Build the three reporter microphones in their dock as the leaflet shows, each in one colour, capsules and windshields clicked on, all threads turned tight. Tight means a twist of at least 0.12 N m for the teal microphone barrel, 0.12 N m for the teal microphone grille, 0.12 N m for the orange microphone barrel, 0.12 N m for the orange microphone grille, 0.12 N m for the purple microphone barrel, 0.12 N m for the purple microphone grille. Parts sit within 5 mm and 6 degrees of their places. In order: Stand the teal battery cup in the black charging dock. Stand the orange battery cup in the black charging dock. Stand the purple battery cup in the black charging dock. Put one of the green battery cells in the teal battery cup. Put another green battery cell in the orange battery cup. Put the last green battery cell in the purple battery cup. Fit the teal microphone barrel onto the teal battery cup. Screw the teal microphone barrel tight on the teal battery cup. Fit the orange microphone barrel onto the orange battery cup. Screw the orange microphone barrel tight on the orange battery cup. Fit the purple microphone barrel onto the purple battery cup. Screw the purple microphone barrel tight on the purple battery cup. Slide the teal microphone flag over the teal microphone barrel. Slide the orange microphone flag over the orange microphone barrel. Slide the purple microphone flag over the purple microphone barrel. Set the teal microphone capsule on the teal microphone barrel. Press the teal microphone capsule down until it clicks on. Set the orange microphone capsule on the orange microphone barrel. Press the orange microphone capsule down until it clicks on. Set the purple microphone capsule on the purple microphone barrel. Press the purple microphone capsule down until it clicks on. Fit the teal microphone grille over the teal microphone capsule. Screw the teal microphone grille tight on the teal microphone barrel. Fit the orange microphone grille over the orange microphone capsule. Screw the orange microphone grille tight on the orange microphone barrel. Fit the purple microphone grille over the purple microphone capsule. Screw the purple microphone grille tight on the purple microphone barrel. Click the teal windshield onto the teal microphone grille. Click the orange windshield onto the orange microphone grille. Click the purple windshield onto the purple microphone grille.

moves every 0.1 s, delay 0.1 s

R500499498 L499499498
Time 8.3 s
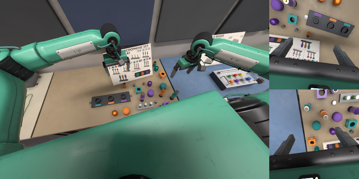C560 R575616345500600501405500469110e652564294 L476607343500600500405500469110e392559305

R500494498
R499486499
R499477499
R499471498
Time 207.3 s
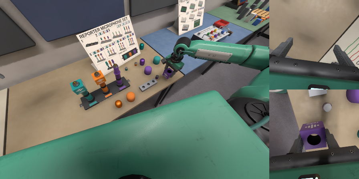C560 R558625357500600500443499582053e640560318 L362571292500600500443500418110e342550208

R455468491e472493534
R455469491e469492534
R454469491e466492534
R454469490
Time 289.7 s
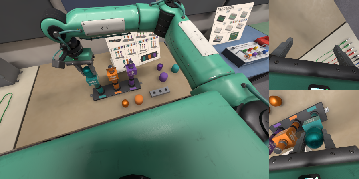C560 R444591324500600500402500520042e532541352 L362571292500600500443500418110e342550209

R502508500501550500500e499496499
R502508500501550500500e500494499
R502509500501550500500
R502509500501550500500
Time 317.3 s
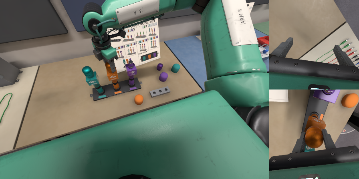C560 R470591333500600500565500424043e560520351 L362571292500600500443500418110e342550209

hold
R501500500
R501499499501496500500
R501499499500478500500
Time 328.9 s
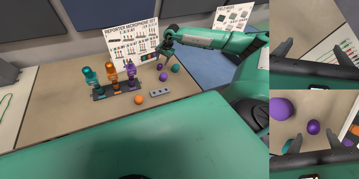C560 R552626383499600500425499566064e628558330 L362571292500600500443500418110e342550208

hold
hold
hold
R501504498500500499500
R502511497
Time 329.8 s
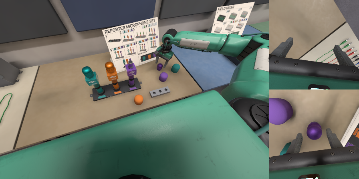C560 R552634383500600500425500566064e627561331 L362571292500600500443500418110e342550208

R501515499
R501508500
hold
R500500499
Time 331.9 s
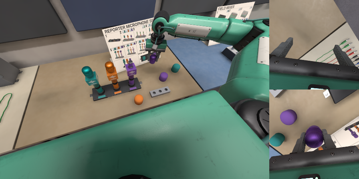C560 R527602365500600500400500499042e617549339 L362571292500600500443500418110e342550208

R470462477500474500500
R470462477500475500500e473481514
R469463477499475500500e470479514
R469465477499474500500e469481513
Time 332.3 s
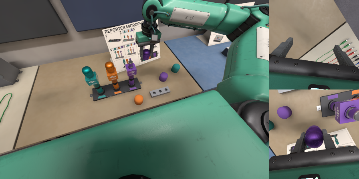C560 R513586355501600500408501461042e605542345 L362571292500600500443500418110e342550208

R468469476500473501500e468485512
R468481475500472501500e466491512
R469492476500473500500e466496512
R477499482500480500500e474497508
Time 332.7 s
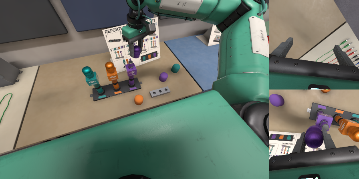C560 R499577344500600500432501427042e591537350 L362571292500600500443500418110e342550208

R486501489500488500500
R495501494499494500500
hold
R502499500500500501500
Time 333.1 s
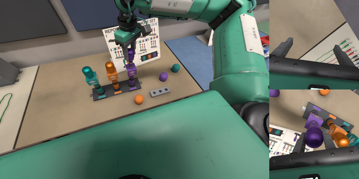C560 R495578341501600500441500419042e586536351 L362571292500600500443500418110e342550208

hold
R501500499
R502505500
R503510501
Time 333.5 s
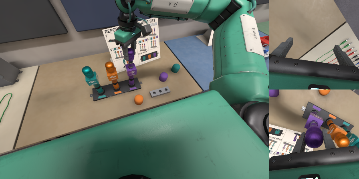C560 R495579341500600500441500419042e587537351 L362571292500600500443500418110e342550208

R503514501
R502517500
R501518500501500500500
R501517499
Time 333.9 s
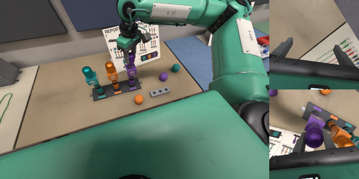C560 R496586342500600500441500419042e588541352 L362571292500600500443500418110e342550208

R501513499
R501509499
hold
R502503500
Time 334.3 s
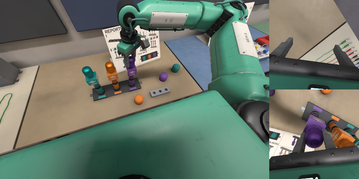C560 R495590342500600501441501419042e588543353 L362571292500600500443500418110e342550208

hold
hold
R502504500500508500500
R502505500500518500500
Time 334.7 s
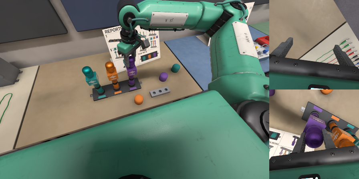C560 R496590342500600501435500424042e588543352 L362571292500600500443500418110e342550208

R502506500500533500500e501499500
R502506500500546500500e501495499
R502506500500553501500
R502506501500554501500
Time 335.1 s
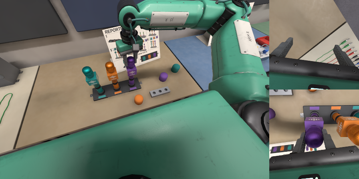C560 R496589342500600500404500473042e588540352 L362571292500600500443500418110e342550209

R502505501500554501500
R502505500501554500500e501494499
R502505500501554500500e501494499
R502505500501554501500e501496499
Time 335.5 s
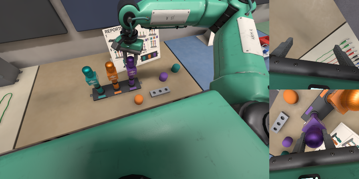C560 R496590342500600500414500551042e588538352 L362571292500600500443500418110e342550209

R502505501501554501500e501496499
R502505501501554501500e500496499
R502505501501554500500e500495499
R502505500501554500500e500496499
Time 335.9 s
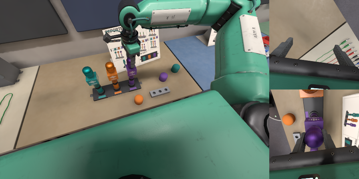C560 R496590342500600499487501599042e589535351 L362572292500600500443500418110e342550209

R502505500501554500500e500496499
R502505500502554500500e500492498
R502505500502554500500
R502505501501554500500
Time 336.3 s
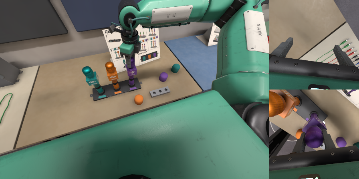C560 R496590342499600500555501584042e589531350 L362571292500600500443500418110e342550209

R502505501501554500500
R502505501501554500500
R502505500501554500500e497490498
R502505500501554499500
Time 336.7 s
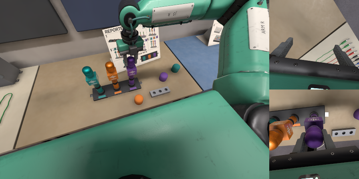C560 R496590342499600500598501518042e589528349 L362571292500600500443500418110e342550209

R501505500501554499500
R501505501500554500500
R502505501500554500500e498492498
R502505501501552500500e498489497
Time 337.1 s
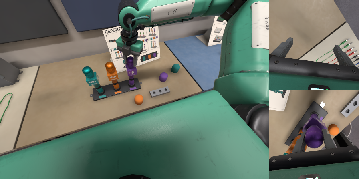C560 R496590342500600500581500442042e588524348 L362571292500600500443500418110e342550209

R502505500501539500500
R501505501501525500511
R502504501501513500500
hold
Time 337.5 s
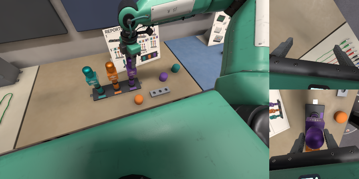C560 R496592342500600500550500414053e588522347 L362571292500600499443500418110e342550208

R501499499
R501498498500496500500
R501498499500478500500
R501499500500459500500
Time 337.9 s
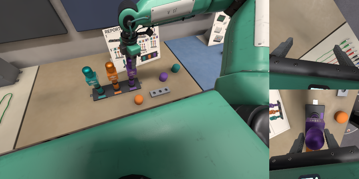C560 R496591342500600501568500427053e588523347 L362571292500600500443500418110e342550208

R502500500500450500500
R501499499500449500500e500508503
R501499499500449500500
R501499499500449500500
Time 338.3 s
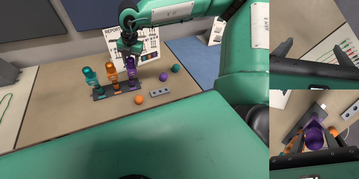C560 R496591342500600500599500486053e588527349 L362571292500600500443500418110e342550208

R502499499500448500500
R501499499500448500500e500507502
R501499499500449500500
R501499499500449500500
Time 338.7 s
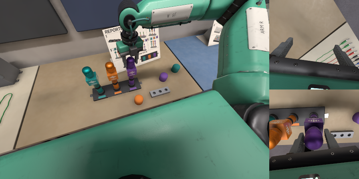C560 R496591341500600500580500560053e589530349 L362571292500600500443500418110e342550208

R502499500500449500500
R501499500500449500500e499507502
R501499499500448500500
R501498499500448500500
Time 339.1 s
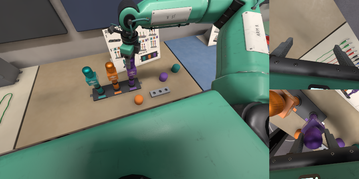C560 R496591342500600500514500599053e589534350 L362571292500600500443500418110e342550208

R502499499500449500500e499505501
R502499499500449500500
R501498499500448500500
R501499500500448500500
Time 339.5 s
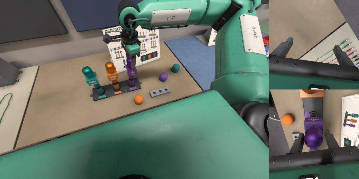C560 R496590342499600500432499574053e589537351 L362571292500600500443500418110e342550208

R501500500500449500500e499505501
R502499499500449500500
R502498499500449499500
R501499499500449499500
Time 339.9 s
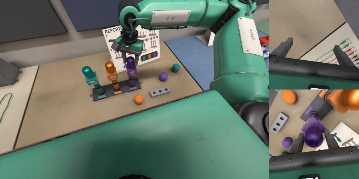C560 R496590342500600501401500515053e589539351 L362571292500600500443500418110e342550208

R501499499500448500500
R501499499500451500500e500504501
R501499499500463500500
R501499499500476500500
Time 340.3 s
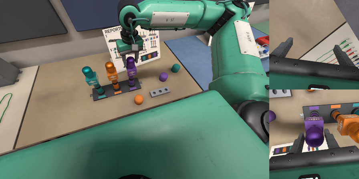C560 R496590342500600501417500445053e588542352 L362571292500600500443500418110e342550208

R501500500500488500500
hold
hold
R502499499
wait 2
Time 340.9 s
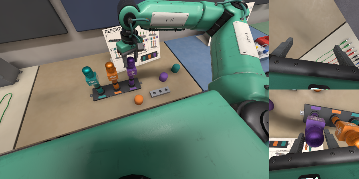C560 R496590342500600501420500440053e588542352 L362571292500600500443500418110e342550208

hold
R503499499
hold
hold
R501500500
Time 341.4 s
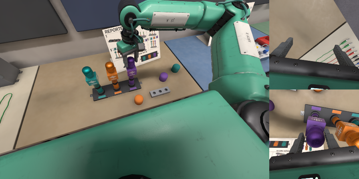C560 R496590342500600501420500440053e589542352 L362571292500600500443500418110e342550208

hold
R501499499500500500480
R501499499
hold
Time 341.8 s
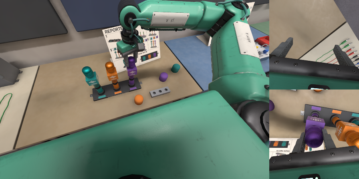C560 R496590342500600500420500440042e589542352 L362571292500600500443500418110e342550208

hold
R502501500500504500500
R502504500500512500500
R502505499500525500500
R502506499500541500500
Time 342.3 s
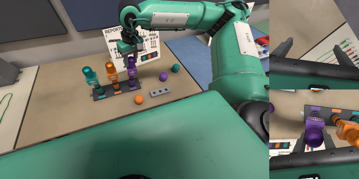C560 R496590342499600500410500456042e589542352 L362571292500600500443500418110e342550208

R502506500500551500500e500494499
R502505501500555500500
R502505500501555500500
R502505500501555500500
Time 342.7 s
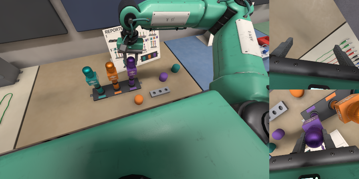C560 R496590342500600500406499534042e589539352 L362571292500600500443500418110e342550209

R502505500500555500500
R502505500500555500500e500495499
R502505500501555500500e500494499
R502505500501555500500e500494499
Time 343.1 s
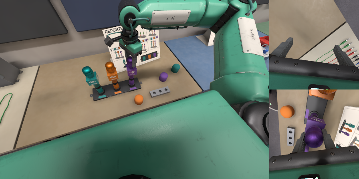C560 R496590342500600500452500588042e589537351 L362571292500600500443500418110e342550209

R502505501501555500500e500495499
R502505501502556500500e500495499
R502505501502556500500e500495499
R502505501502555500500e500492498
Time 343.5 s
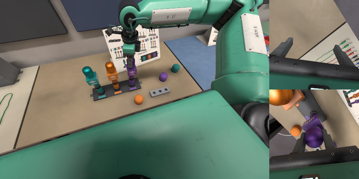C560 R496590342500600499532501595042e589534351 L362571292500600500443500418110e342550209

R502505501502555500500
R502505501502555499500
R503505501501555499500
R503505501501555499500e498492499
